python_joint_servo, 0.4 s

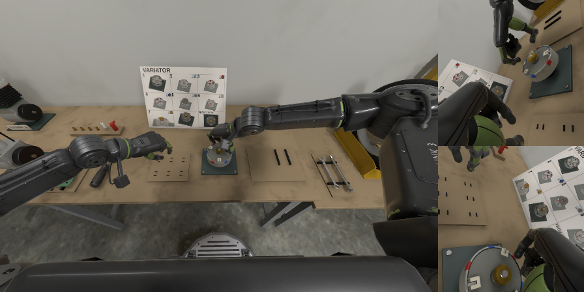R joints 95 31 -110 109 63 -41 43, 464 -11 886, 0 0 -100, 66 75 0, 32, tips 15 14 108, 16 79 109, 6 44 74, -10 41 65, -21 39 59. L joints 33 73 -45 130 64 -39 -4, 416 197 909, 30 -8 -95, -54 80 -24, 8, tips 15 -31 124, 15 -63 125, 6 -44 74, -10 -40 66, -21 -39 60. Torso joints 394. Base. Head -1 51. Camera 98 0 1357, 62 -1 -78, -2 -100 0
right.servo_j([1.665, 0.544, -1.921, 1.895, 1.104, -0.721, 0.745])
right.gripper.move(0.032)
right.move_thumb(0.015, 0.014, 0.108)
right.move_index(0.016, 0.079, 0.109)
right.move_middle(0.006, 0.044, 0.074)
right.move_ring(-0.010, 0.041, 0.065)
right.move_little(-0.021, 0.039, 0.059)
left.servo_j([0.579, 1.278, -0.780, 2.271, 1.124, -0.689, -0.073])
left.gripper.move(0.008)
left.move_thumb(0.015, -0.031, 0.124)
left.move_index(0.015, -0.063, 0.125)
left.move_middle(0.006, -0.044, 0.074)
left.move_ring(-0.010, -0.040, 0.066)
left.move_little(-0.021, -0.039, 0.060)
torso.move(0.394)
base.move(0.000, 0.000, 0.000)
head.move(-0.016, 0.897)

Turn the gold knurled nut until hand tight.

right.servo_j([1.773, 0.758, -1.952, 2.063, 1.204, -0.724, 0.638])
right.move_index(0.016, 0.080, 0.109)
right.move_middle(0.006, 0.044, 0.073)
right.move_little(-0.021, 0.039, 0.060)
left.servo_j([0.581, 1.278, -0.779, 2.273, 1.125, -0.691, -0.072])
left.move_index(0.015, -0.064, 0.126)
torso.move(0.393)
